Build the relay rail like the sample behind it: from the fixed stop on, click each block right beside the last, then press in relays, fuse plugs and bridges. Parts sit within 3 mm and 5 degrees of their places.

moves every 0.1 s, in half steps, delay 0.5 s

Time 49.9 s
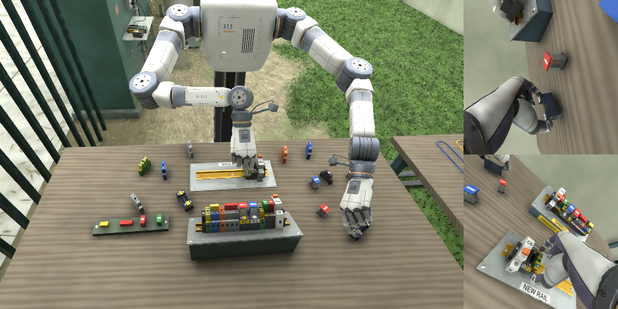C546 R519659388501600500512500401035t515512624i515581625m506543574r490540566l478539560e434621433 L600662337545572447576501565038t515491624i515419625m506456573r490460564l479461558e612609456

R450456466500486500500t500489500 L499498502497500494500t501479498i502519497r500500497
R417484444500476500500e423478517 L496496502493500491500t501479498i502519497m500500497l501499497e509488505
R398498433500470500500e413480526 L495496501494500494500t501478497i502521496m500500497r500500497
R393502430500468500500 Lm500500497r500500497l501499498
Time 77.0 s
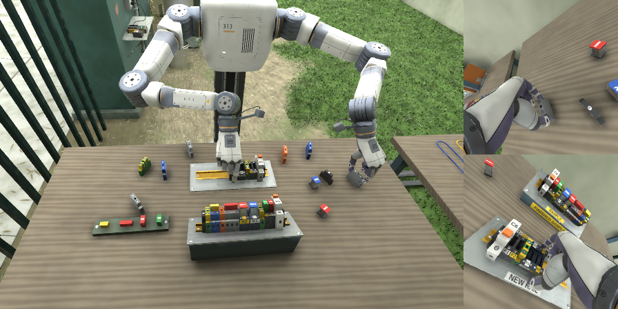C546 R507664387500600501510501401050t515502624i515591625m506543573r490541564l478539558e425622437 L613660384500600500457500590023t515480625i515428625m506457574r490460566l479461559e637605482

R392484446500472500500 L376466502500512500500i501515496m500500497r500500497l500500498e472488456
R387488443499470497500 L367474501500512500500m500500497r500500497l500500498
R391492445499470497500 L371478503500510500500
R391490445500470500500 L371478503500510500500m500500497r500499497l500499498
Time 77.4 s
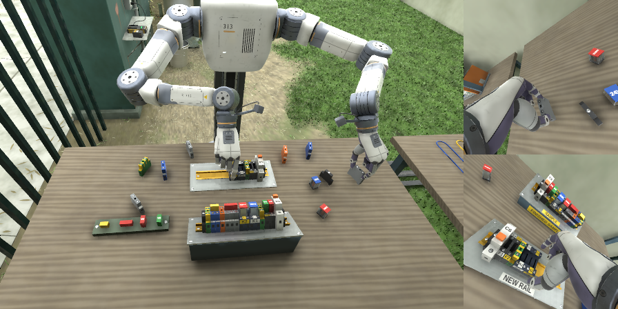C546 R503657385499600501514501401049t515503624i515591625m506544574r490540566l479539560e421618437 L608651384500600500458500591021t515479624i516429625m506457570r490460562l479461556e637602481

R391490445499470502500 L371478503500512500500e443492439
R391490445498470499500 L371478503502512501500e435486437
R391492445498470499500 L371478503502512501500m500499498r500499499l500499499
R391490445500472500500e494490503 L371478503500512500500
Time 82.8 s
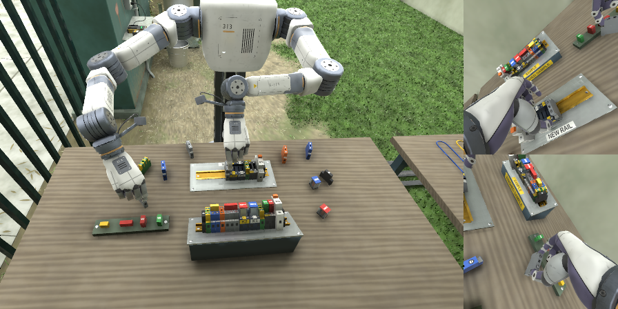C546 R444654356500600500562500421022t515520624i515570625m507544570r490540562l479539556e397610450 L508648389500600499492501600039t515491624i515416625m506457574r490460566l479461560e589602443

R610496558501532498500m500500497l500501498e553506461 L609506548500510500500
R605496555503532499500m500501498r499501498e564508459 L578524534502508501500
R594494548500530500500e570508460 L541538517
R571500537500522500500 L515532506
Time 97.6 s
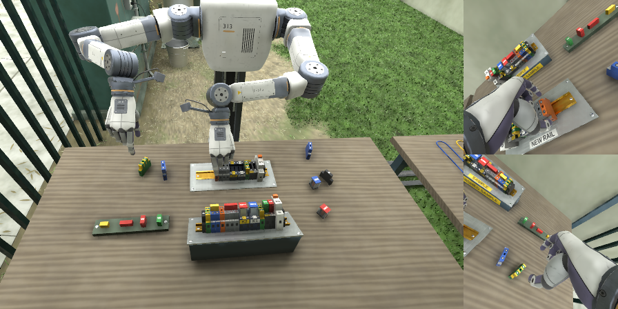C546 R435638386500600500508500400041t515509624i515585625m506543574r490540566l479538559e378602472 L494653386501600499489501599040t514491624i515415625m506457569r490459561l478460554e570605440

L618494544501510498500l500500501e621498555
L619492542501510498500e619492565
L619492542502508501500l500501501
L617494541502508501500l501501501
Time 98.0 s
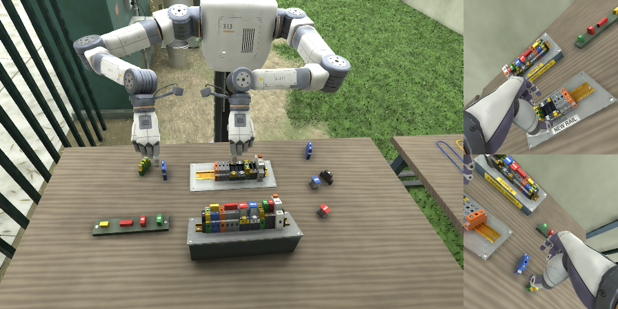C546 R449648385500600500521500402041t515509624i515585625m506543574r490540566l479538559e383607465 L514646393500600499494501600041t515491624i515415625m506457574r490459565l478460558e592601444

L617494541501508498500
R500500500 L617494541501510498500
L616494543502510501500e586486615
L613502541502508501500e570486613
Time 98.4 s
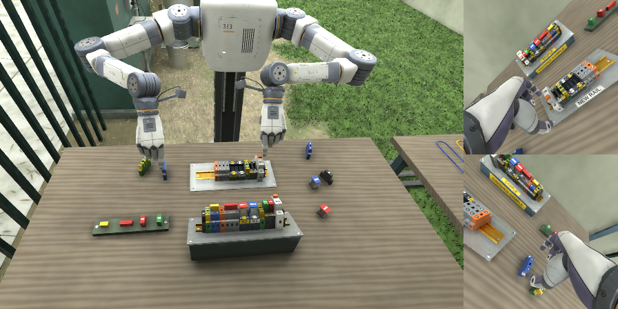C546 R450649385500600500522500402041t515509624i515585625m506543574r490540566l479538559e383608465 L538644402500600499501501600041t515491624i515415625m506457574r490460566l478460559e617601458

L603512535500506500500e557488608
L569530524500506500500e533502575
L535536511
L511530504
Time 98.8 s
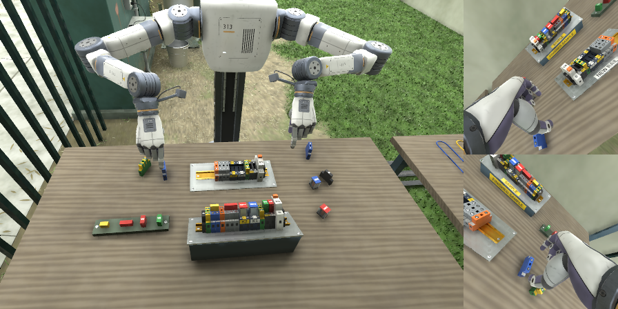C546 R450649385500600500522500402041t515509624i515585625m506543574r490540566l479538559e383607465 L563643410500600500507500600041t515491624i515415625m506457574r490460566l479461560e636599479

L503512499
hold
hold
hold
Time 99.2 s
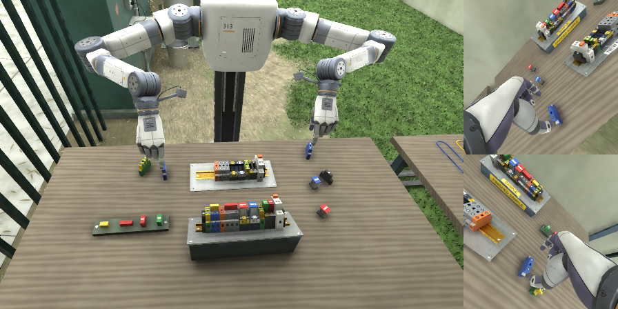C546 R450649385500600500522500402041t515509624i515585625m506543574r490540566l479538559e383607465 L578648416500600500511500599041t515491624i515415625m506457574r490460566l479461560e644599495

hold
R500520500498498499500t500506500i500494500
R499540502498496499500
R496548502500496500500i500494500
R497544501t500504500i500495500
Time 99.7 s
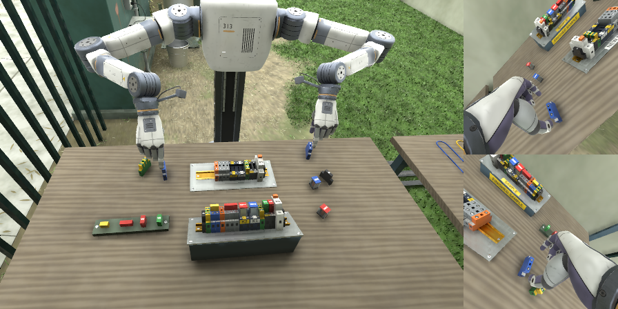C546 R450649385500600500522500402041t515509624i515585625m506543574r490540566l479538559e383607465 L579649416500600500511500599041t515491624i515415625m506457574r490460566l479461560e644599496

R500534500i500495500
R503522499t500503500i500495500
R501508498t500503500i500496500
Rt500504500i500496500
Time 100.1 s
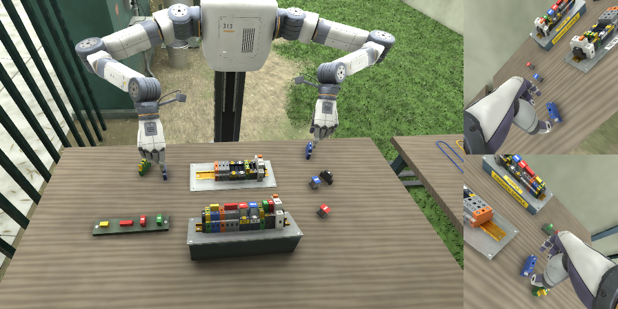C546 R449655385500600500524500403033t515514624i515579625m506543574r490540566l479538559e383609466 L579649416500600500511500599041t515491624i515415625m506457574r490460566l479461560e644599496

Ri500496500
Rt500504500
Rt500500501i499500500
Rt500505499i500495499m500500499r500500499l500501499
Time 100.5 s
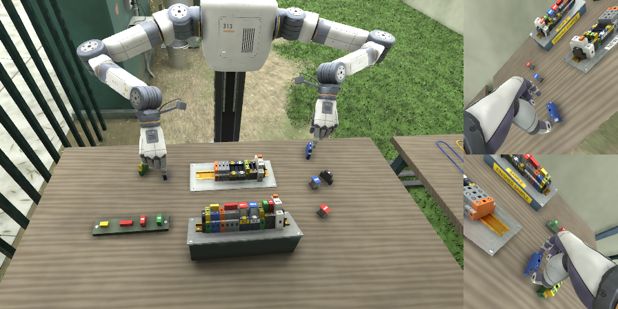C546 R450660385500600500524500403026t515517624i515574625m506543574r490540566l479538559e383611466 L579649416500600500511500599041t515491624i515415625m506457574r490460566l479461560e644599496

R500498500t501511498i501489498m500500497r500500497l501501498
R506478501t501514497i502486497l501500497
R521458500500502500500m500500497r500500497l501500497
R557460498500506500500t501514498i502486497m500500497r500500497e524496463
R593478499500508500500m500500497r500500497l500500498e550510439
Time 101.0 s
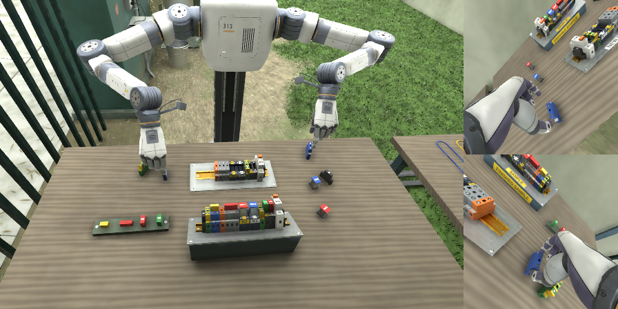C546 R450660385500600500524500403024t515519624i515572625m506543574r490540566l479539559e383611466 L579649416500600500511500599041t515491624i515415625m506457574r490460566l479461560e644599496

R615488498500510500500i501486497m500500497r500500497l500500498e569520427
R618490497500512500500e578520425
R610492498500512500500t501514497m500500497r500501497l500501498e580514431
R598492499500510500500
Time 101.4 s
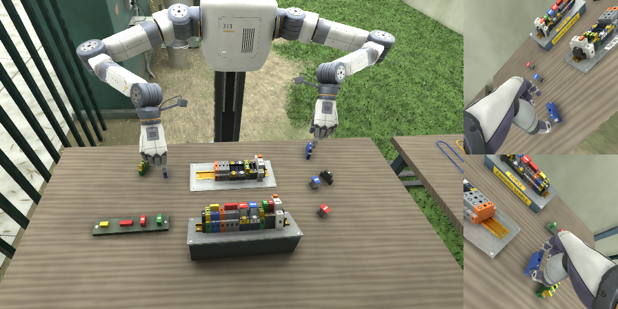C546 R452655385500600500523500403021t515521624i516571625m506543571r490540562l479539556e385610463 L578649416500600500511500599041t515491624i515415625m506457574r490460566l479461560e644599496

R572494500500506500500m500500497l500501498
R547496500500504500500m500501498r499501498
R522498499
hold
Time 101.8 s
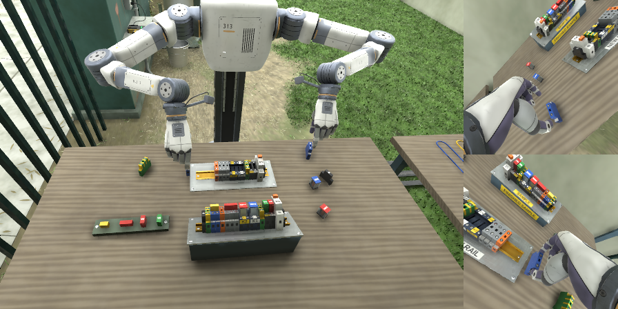C546 R478652385500600500515500401021t515521624i515571625m506543567r490540559l479539554e400614448 L579649416500600500511500599041t515491624i515415625m506457574r490460566l479461560e644599496

R500500500m500501499r500502499l500501499
hold
hold
R502514501501496498500
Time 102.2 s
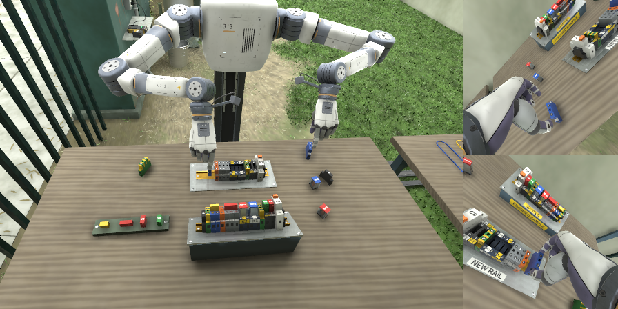C546 R489651385500600500511500401021t515521624i515571625m506544564r490541557l479540552e410615441 L579649416500600500511500599041t515491624i515415625m506457574r490460566l479461560e644599496

R503526502501494498500
R503532502
R504530500
R504528500
R502524501
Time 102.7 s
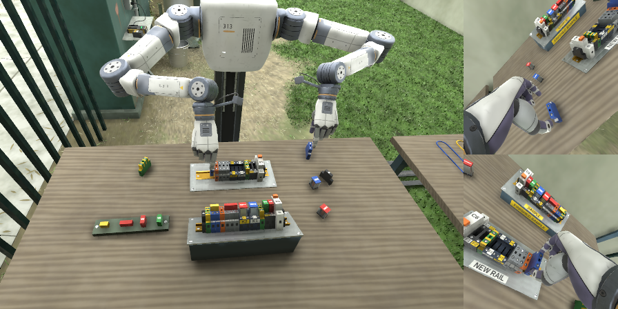C546 R490651385500600500511500401022t515521624i515571625m506545563r490543556l478541551e410615442 L579649416500600500511500599041t515491624i515415625m506457574r490460566l479461560e644599496

R500528500
R499538502
R499540502
R500540500
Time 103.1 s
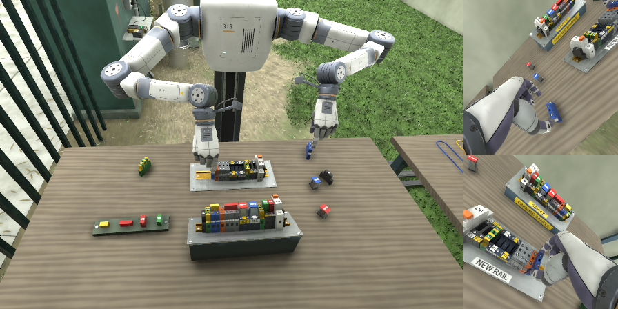C546 R490658385501600500514500401022t515521624i515571625m506545563r490543556l478541551e410619443 L579649416500600500511500599041t515491624i515415625m506457574r490460566l479461560e644599496

hold
hold
R499522502t501511498i502490498 L500522493500502500500t500494500i500506500
R497508501t500504500i500497500 L500540493500504500500
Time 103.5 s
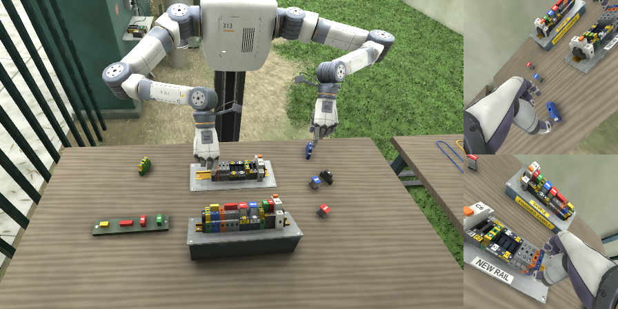C546 R491659385502600499514498401022t515521624i514570625m506545563r490543556l478541551e410620443 L579649417500600499511501599041t515491624i515415625m506457574r490460566l479461560e644599496

R498504499t500498500i500501500e498492499 L500550496i500506500
R500502500t500496500i500503500 L501542498t500496500i500505500
R499500502t500495500i500505500 L500530500500500500500i500505500
R499498502t500492500i500511500m500499505r500498504l500499504 L500520500t500497500i500505500
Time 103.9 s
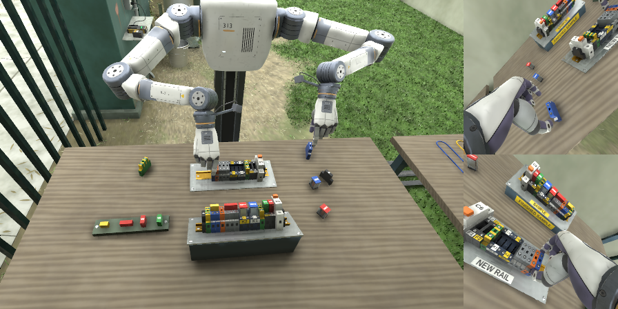C546 R491659385502600499513499401022t515520624i514570625m506545563r490543556l478541551e410620443 L579649417500600499511501599041t515491624i515415625m506457574r490460566l479461560e644600496

Rt500496500i500509500m500500506r500499503l500499503 Lt500497500i500504500
Ri501505500m500500506r500498507l501498506 L500504500t500496500i500504500
Rm500500506r500499504l500500503 Li500504500
Rm500499505r500500504l500500503 Lt500496500i500504500
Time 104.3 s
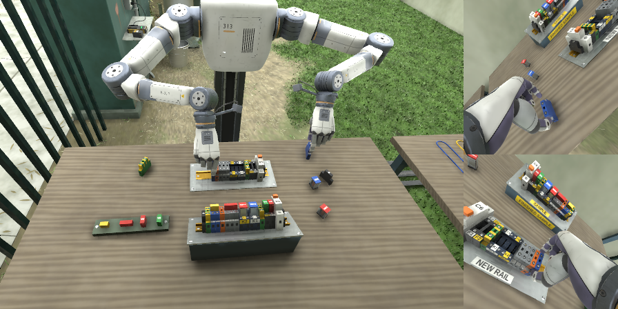C546 R491659385501600500514500401026t514518624i514573625m506545563r490543556l478541551e410618443 L579659416500600500513500599030t515485624i515423625m506457574r490460566l479461560e644603496

Rm500499504r500500502l500500502 Lt500499500i500501500
Rr500500502 Lt500493499i501506499m500500499r500500499l500500498
R498496499t501496501i500504501r500500502 L497496501t501488498i502512497m500500497r500500497l500500497
R496474500r500500502l501500501 L480476507t501486498i502513497l501500497
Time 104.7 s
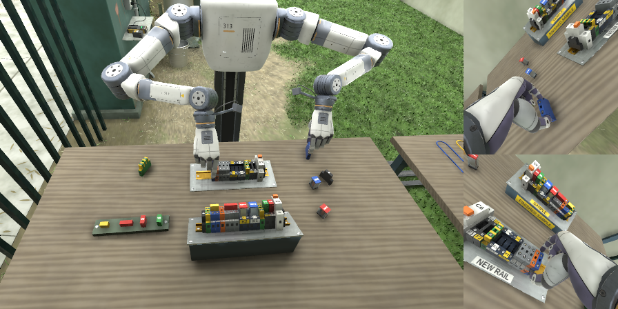C546 R490659385501600500514500401035t514513624i515581625m506545570r490541562l478540556e410618443 L579660416500600500513500599024t515481624i515428625m506457574r490460566l479461560e644603496

R484452500i500503500r500499501 L456456511t501486498i501514497m500500497r500500497l501500497
R448446502500502500500t500499500r500499501l501500501 L423450501500496500500m500500497r500500497
R408454502500504500500 L391454487500494500500m500500497l500500498e450500399
R384464499500506500500 L374462475501492498500m500500497r500500497l500500498e429496375
